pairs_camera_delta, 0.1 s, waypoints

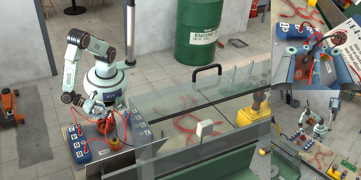R -172 144 1674, 90 43 7, -22 59 -78, 8, tips 0 -19 145, 6 7 142, -5 6 142. Base. Camera 1280, -3 -80 -60

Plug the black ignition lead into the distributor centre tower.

position x=-1 y=+7 z=+4 rotation rx=+0.1 ry=-0.1 rz=+0.1 grip=-8 thumb thumb_x=+0 thumb_y=+16 thumb_z=-7 index index_x=-13 index_y=-11 index_z=-9 middle middle_x=+11 middle_y=-10 middle_z=-8 | base forward=+0 left=+0 turn_left=+0.0
